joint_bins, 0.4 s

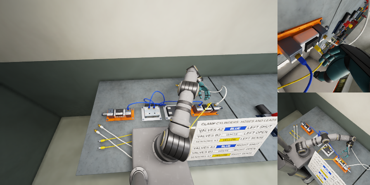R joints 25 68 -14 47 -43 108 35, 343 -329 987, -92 27 -28, -22 -95 -21, 24, tips 13 21 104, 20 58 105, 5 57 106. Torso joints 581. Base. Camera 13 154 1544, 59 -3 -81, -6 -100 0

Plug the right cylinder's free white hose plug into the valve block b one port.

151 88 156 148 165 102 95 77 128 128 128 128 128 128 128 128 128 128 128 128 128
